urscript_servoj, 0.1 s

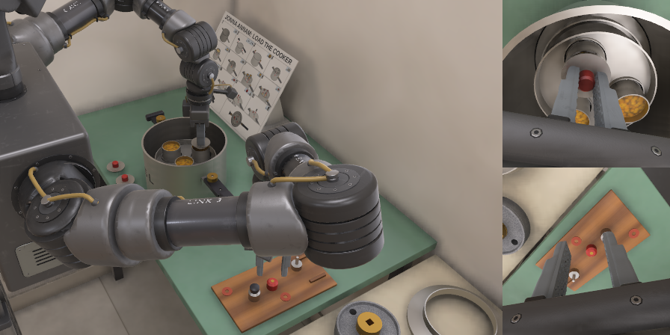R joints 115 46 -117 134 -72 7 116, 400 -300 197, 0 0 -100, -85 53 0, 35. L joints 104 28 -118 106 -67 7 -43, 512 221 141, 0 0 -100, -49 -87 0, 16. Torso joints 747. Base. Camera -13 -851 988, 42 66 -62, 85 -52 3
servoj([2.0140, 0.8086, -2.0496, 2.3365, -1.2564, 0.1138, 2.0288]) # right
rq_move(173) # right
servoj([1.8233, 0.4931, -2.0580, 1.8427, -1.1608, 0.1180, -0.7581]) # left
rq_move(217) # left
set_torso([0.747])
set_base([0.000, 0.000, 0.0000])

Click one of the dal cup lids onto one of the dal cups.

servoj([1.8064, 0.4926, -2.0619, 1.8373, -1.1517, 0.1019, -0.7614]) # left
rq_move(255) # left
set_base([0.000, 0.000, -0.0001])
